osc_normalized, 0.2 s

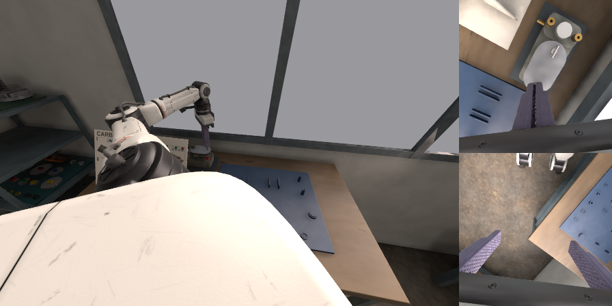R 441 5 423, 0 0 -100, 0 100 0, 128. L 211 717 149, 0 0 -100, -11 99 0, 3. Base. Head 70 38. Camera 100 81 587, 27 74 -61, 94 -34 0

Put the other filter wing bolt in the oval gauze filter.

[0.000, 0.000, 0.000, 0.000, 0.000, 0.000, -1.00, -0.002, 0.000, -0.072, 0.000, 0.000, 0.000, 1.00, 0.000, 0.000, 0.000, 0.000, 0.000]
